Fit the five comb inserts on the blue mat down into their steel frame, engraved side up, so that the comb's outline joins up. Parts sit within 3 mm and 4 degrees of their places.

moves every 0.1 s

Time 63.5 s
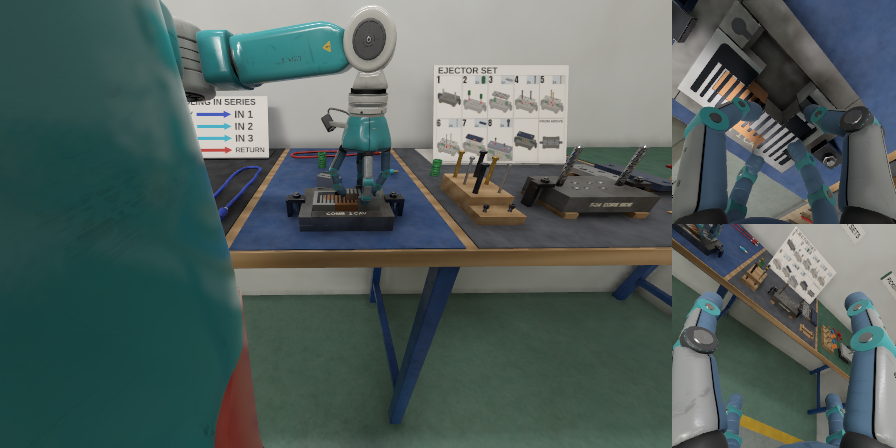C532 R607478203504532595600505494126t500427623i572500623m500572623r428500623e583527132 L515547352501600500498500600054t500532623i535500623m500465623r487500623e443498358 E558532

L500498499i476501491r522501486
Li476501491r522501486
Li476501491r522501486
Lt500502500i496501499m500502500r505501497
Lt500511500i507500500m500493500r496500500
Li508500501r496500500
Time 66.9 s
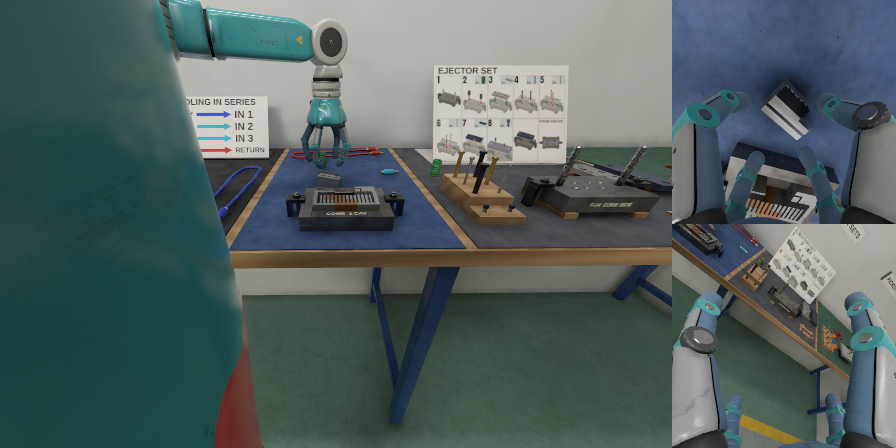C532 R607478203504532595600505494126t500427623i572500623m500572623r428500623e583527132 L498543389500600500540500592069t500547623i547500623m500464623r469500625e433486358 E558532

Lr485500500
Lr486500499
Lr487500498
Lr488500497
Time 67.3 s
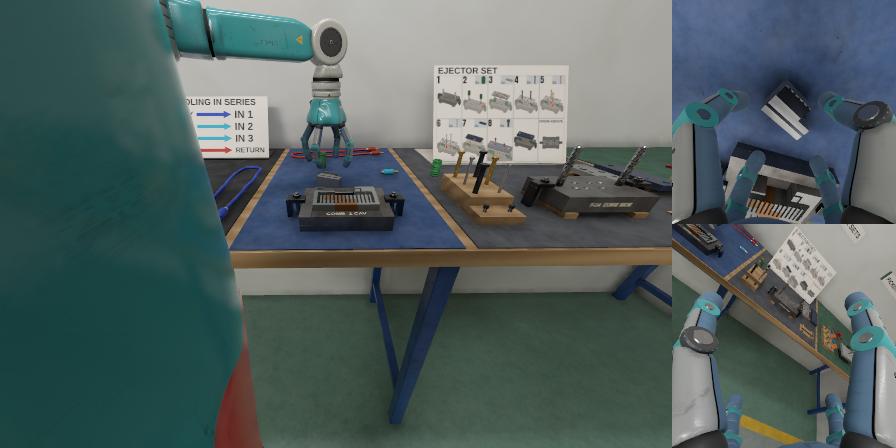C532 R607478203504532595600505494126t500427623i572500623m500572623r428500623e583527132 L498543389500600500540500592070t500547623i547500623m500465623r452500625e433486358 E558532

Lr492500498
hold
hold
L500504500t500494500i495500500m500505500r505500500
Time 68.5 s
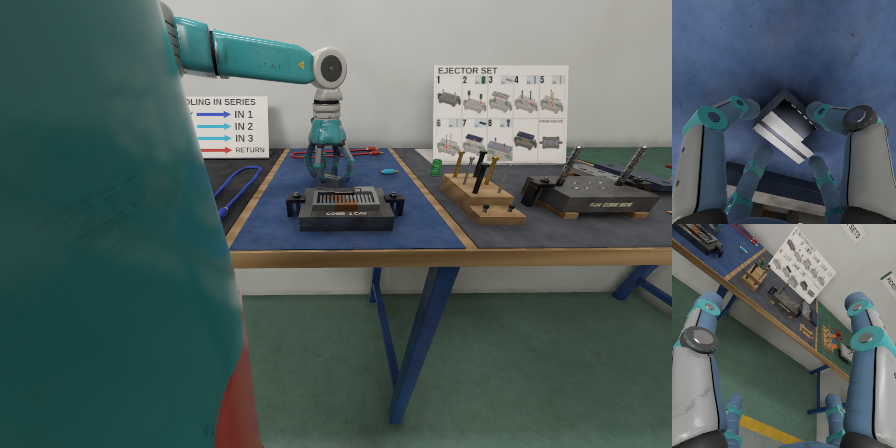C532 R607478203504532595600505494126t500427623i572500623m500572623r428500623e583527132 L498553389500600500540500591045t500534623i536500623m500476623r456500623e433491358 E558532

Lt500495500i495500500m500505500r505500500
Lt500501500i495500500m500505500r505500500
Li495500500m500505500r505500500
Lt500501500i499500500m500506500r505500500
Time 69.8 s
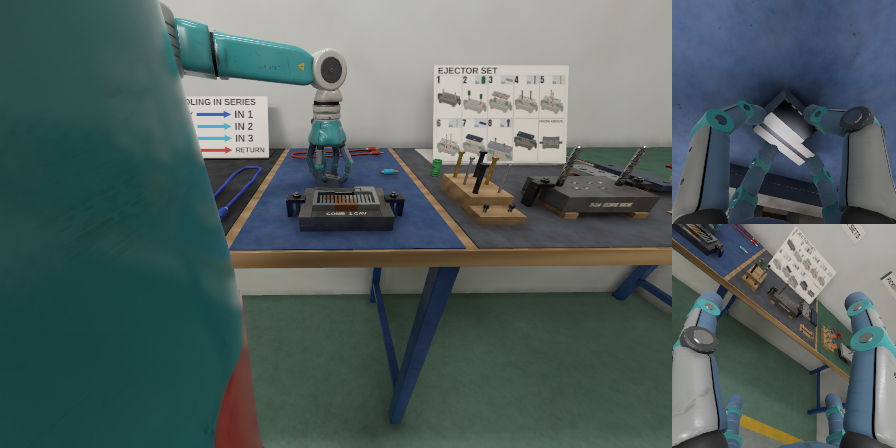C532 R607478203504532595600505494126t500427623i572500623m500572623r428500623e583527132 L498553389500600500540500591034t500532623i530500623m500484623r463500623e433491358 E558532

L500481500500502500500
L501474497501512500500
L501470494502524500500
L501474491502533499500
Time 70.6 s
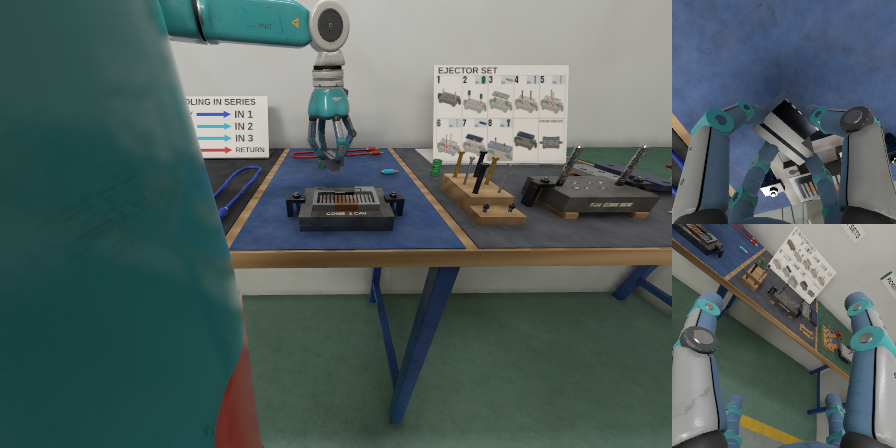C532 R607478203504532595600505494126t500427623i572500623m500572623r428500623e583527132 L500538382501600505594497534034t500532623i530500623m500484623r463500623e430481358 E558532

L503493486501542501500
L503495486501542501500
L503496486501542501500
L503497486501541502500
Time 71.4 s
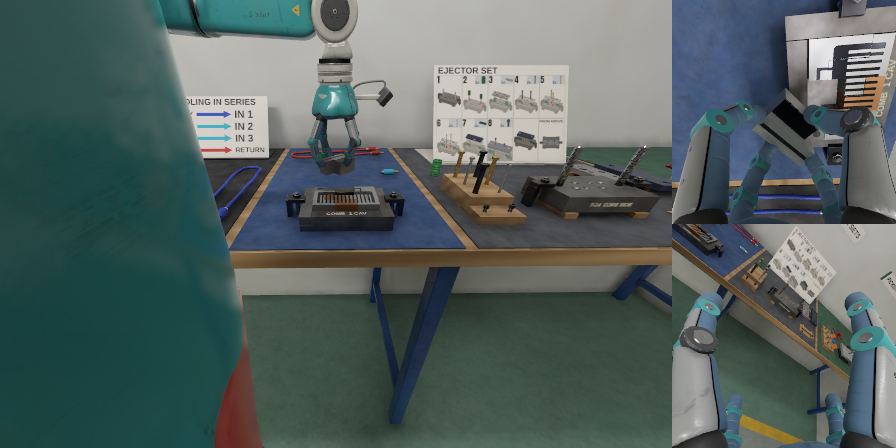C532 R607478203504532595600505494126t500427623i572500623m500572623r428500623e583527132 L503537370501600503560502420034t500532623i530500623m500484623r463500623e431480358 E558532

L504501482498542502500i476499490m500520489r524499492
L504504481498537501500
L505506482499531500500i476499490r524499492
L503507488499518500500i476499490r524499492
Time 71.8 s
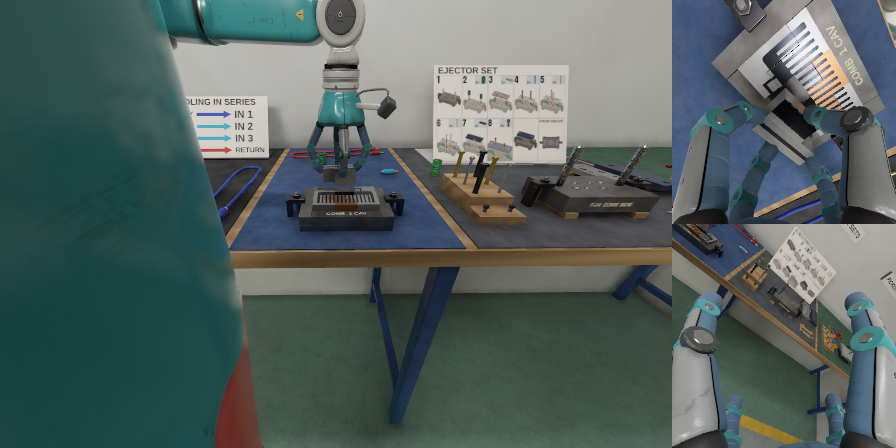C532 R607478203504532595600505494126t500427623i572500623m500572623r428500623e583527132 L506539362500600501508501400034t500532623i530500623m500484623r463500623e433482359 E558532

L501507494499506500500i476499490r524499492
Li476499490r524499492
Li476499490r524499492
Li476498490m499520489r524498492
Li476498490m499520489r524498492
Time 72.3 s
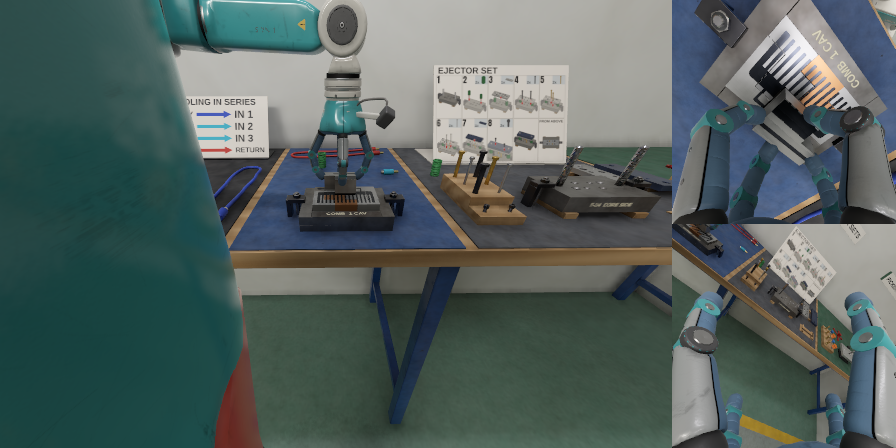C532 R607478203504532595600505494126t500427623i572500623m500572623r428500623e583527132 L506542361500600500503500400034t500532623i530500623m500484623r463500623e434484359 E558532

L499498500501500500500i476498490m499520489r524498492
Li476498490m499520489r524498492
L500499499501500501500i476498490m499520489r524498492
L500500499i476498490m499520489r524498492
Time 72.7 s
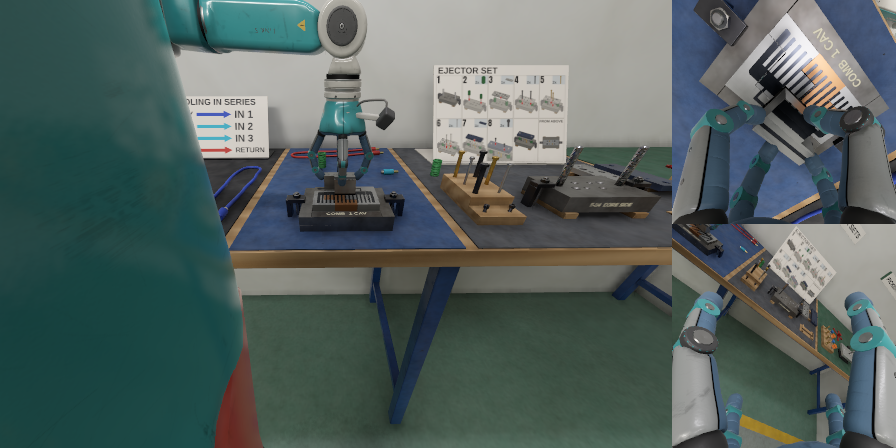C532 R607478203504532595600505494126t500427623i572500623m500572623r428500623e583527132 L506542361499600501503501400034t500532623i530500623m500484623r463500623e434484359 E558532

L500502499i476498490m499519489r524498492
L499503499i476498490m499519489r524498492
L499503499i476498490m499519489r524498492
L499503500i476498490r524498492
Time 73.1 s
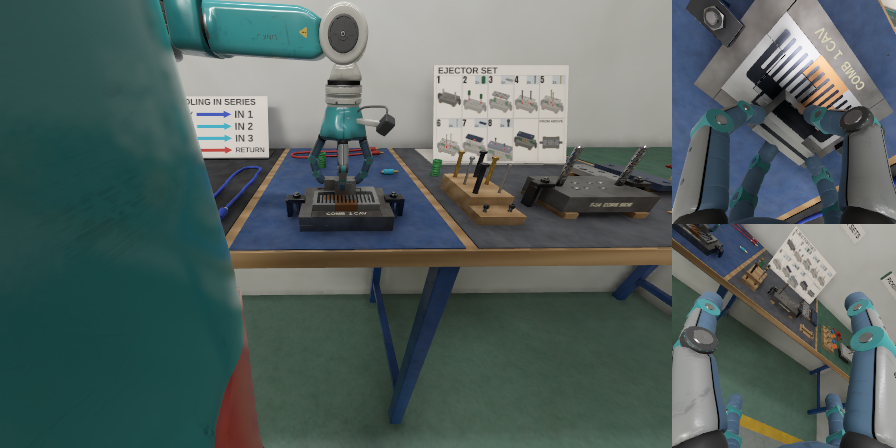C532 R607478203504532595600505494126t500427623i572500623m500572623r428500623e583527132 L506544361499600501503501400034t500532623i530500623m500484623r463500623e434485359 E558532

L500503500i476498490m499519490r524498492
L500502500i476498490m499519490r524498492
L499502499i476498490m499519490r524498492
L499500499i476498490m499519490r524498492
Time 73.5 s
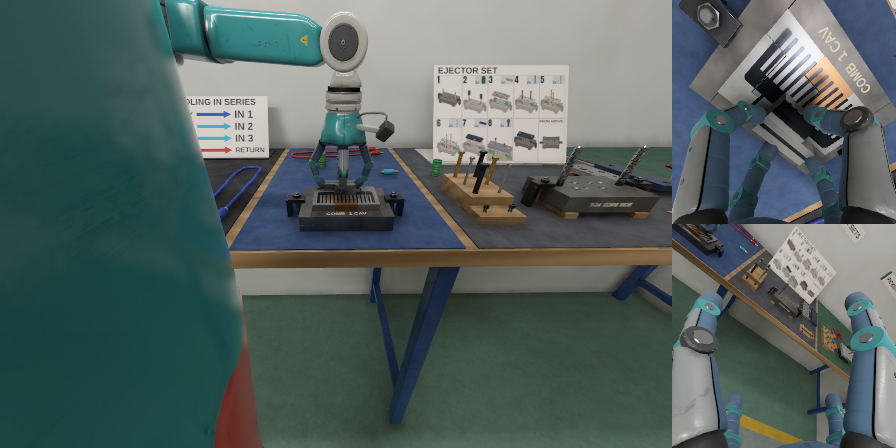C532 R607478203504532595600505494126t500427623i572500623m500572623r428500623e583527132 L506547361499600501503501400034t500532623i530500623m500484623r463500623e434487359 E558532

Li476498490m499519490r524498492
Li476498490m499519490r524498492
Li476498490m499519490r524497492
Lt500502499i495499498m500502498r503499499
Lt500511500i506500500m500496500r492500500
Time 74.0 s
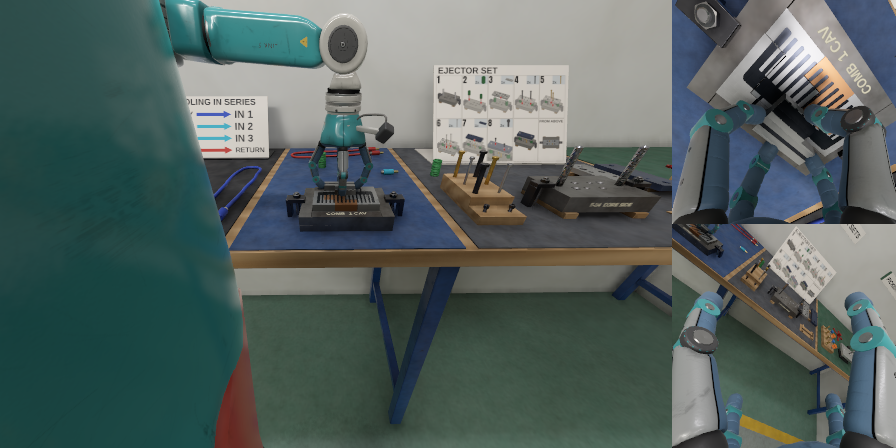C532 R607478203504532595600505494126t500427623i572500623m500572623r428500623e583527132 L506547361499600501503501400037t500534622i531500623m500483623r462500623e434487359 E558532

Lt500511500i506500500r492500501
Li507500500m500496499r491500500
L499500500t500500501i504500500m500496500r498500500
Lt500496500i501500500r501500500
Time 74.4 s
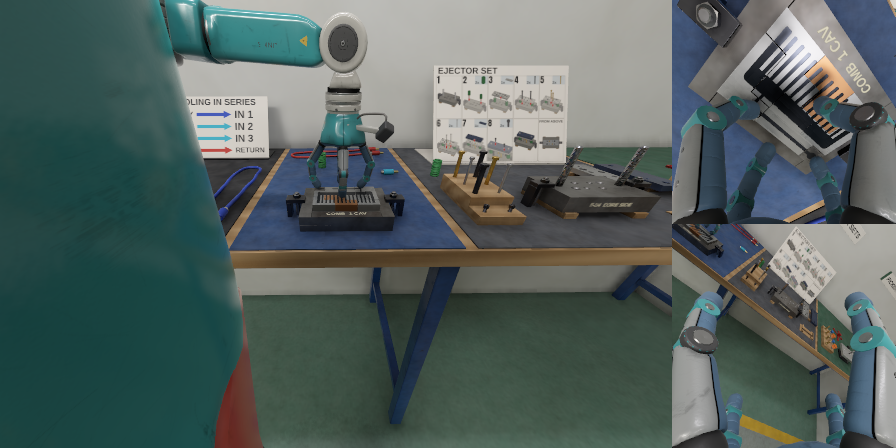C532 R607478203504532595600505494126t500427623i572500623m500572623r428500623e583527132 L506547361499600502503502400049t500542623i537500623m500479622r454500623e434487359 E558532

Lt500496500m500499501r503500500
hold
hold
hold
L500493499t500502500i504500500m500485500r503500500e500500500
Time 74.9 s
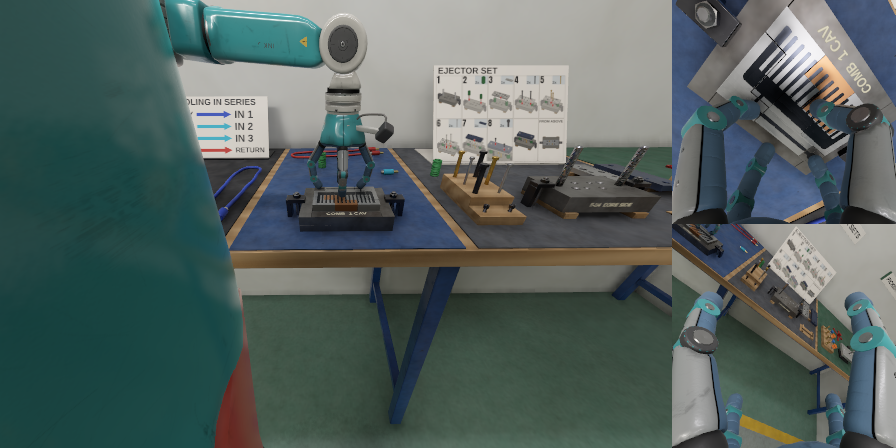C532 R607478203504532595600505494126t500427623i572500623m500572623r428500623e583527132 L506546361499600501503501400047t500539623i537500623m500478623r457500623e434487359 E558532

L500484499501501499500t500511500i512500500m500472500r494500500e499495500
L500471500504501497500t500518500i519500500m500467499r486500500e495484500
L499461500508500494500i516500500m500477499e488475498
L499457501515499489500t500508500e482466494
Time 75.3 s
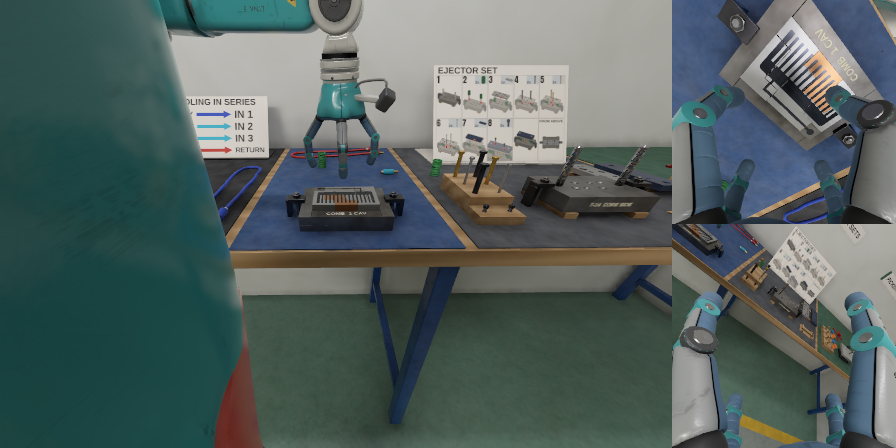C532 R607478203504532595600505494126t500427623i572500623m500572623r428500623e583527132 L506533361506599511503511401096t500555623i554500623m500446623r445500623e432481358 E558532

L500458503520499485500e477457490
L503461505520500485500m500498500e482457488
L506464508518501488500e488460488
L507474510511500493500e496476493
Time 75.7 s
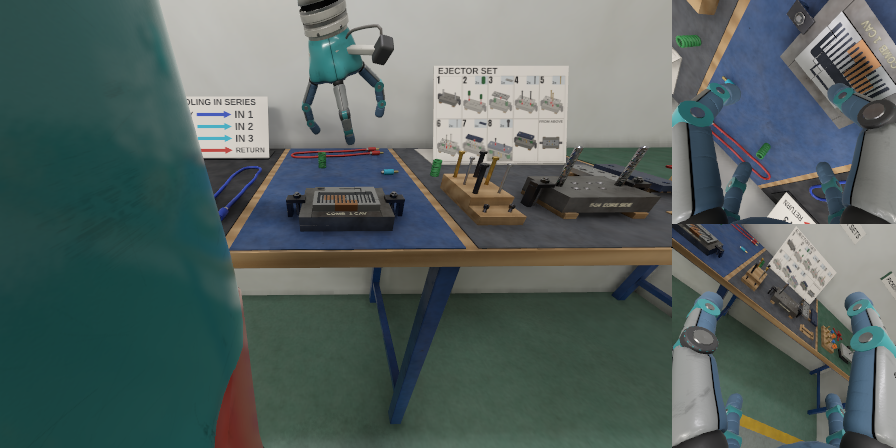C532 R607478203504532595600505494126t500427623i572500623m500572623r428500623e583527132 L508517365525589538507538408100t500557623i556500623m500444623r444500623e424462354 E558532

L506485509504500497500e500495499
L503493506e501502501
Le500503501
hold
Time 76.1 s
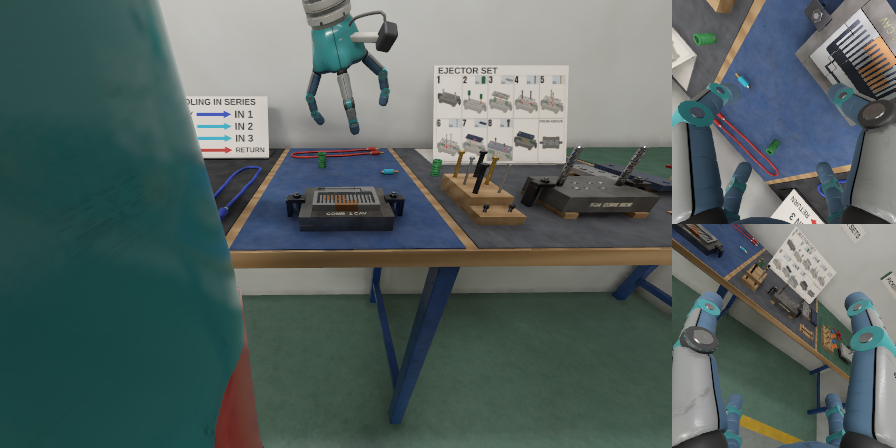C532 R607478203504532595600505494126t500427623i572500623m500572623r428500623e583527132 L510514367526588539508539408100t500557623i556500623m500443623r444500623e424461353 E558532

hold
hold
hold
hold
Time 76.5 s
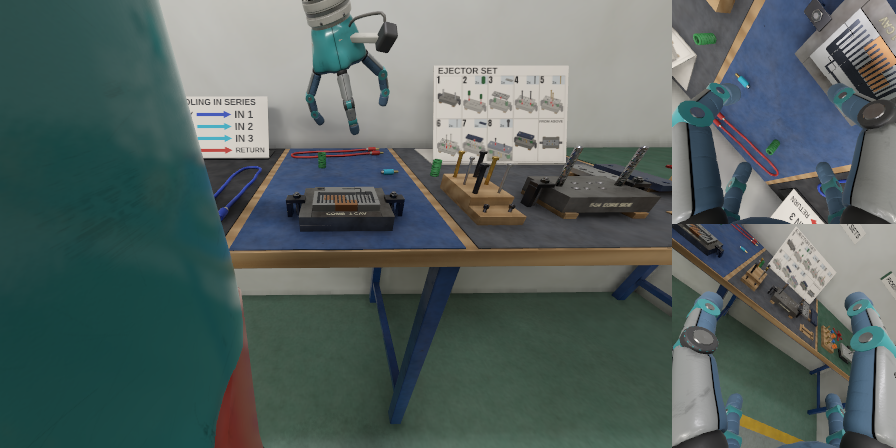C532 R607478203504532595600505494126t500427623i572500623m500572623r428500623e583527132 L510514367526588539508539408100t500557623i556500623m500443623r444500623e424461353 E558532

hold
hold
hold
hold
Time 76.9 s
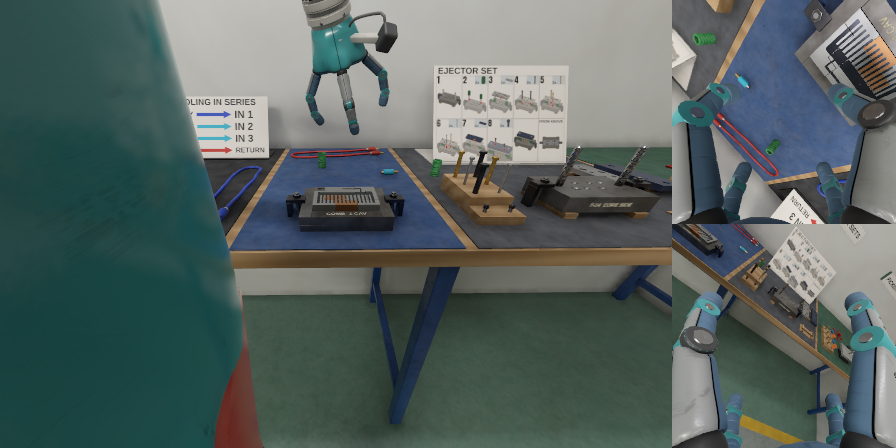C532 R607478203504532595600505494126t500427623i572500623m500572623r428500623e583527132 L510514367526588539508539408100t500557623i556500623m500443623r444500623e424461353 E558532

done
